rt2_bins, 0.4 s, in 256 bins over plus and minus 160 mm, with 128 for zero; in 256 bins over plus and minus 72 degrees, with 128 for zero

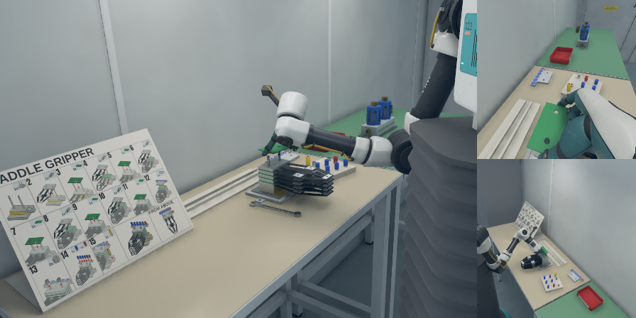R 449 -384 997, 52 -29 -80, -58 -81 -7, 60, tips 14 -4 125, 15 98 126, 7 45 62, -11 43 56, -22 42 51. Base. Camera 425 839 1394, 11 -94 -33, -99 -9 -7

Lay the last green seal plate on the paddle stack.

0 129 128 124 127 129 124 136 128 128 128 128 128 128 128 128 128 128 128 128 128 128 128 128 128 128
